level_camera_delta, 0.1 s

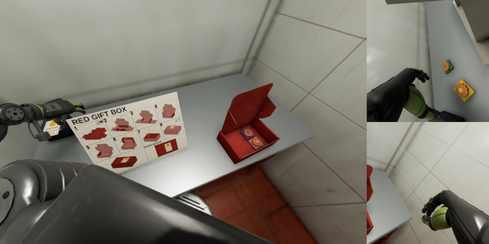R 527 257 184, 24 91 34, 53 -42 74, 3, tips 15 38 125, 24 56 126, 6 55 126, -10 40 66, -21 39 59. L -531 449 373, -40 86 33, -62 1 -78, 83, tips 15 3 125, 24 -95 126, 6 -96 125, -10 -40 66, -22 -39 59. Base. Head 21 53. Camera 1407, 0 80 61, 100 0 0

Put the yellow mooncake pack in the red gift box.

R500500500t500500500i500499499m500500500r500500500l500500499 L491542498501499502500t500500500i500500500m500500500r500500499l500500500 B500500500
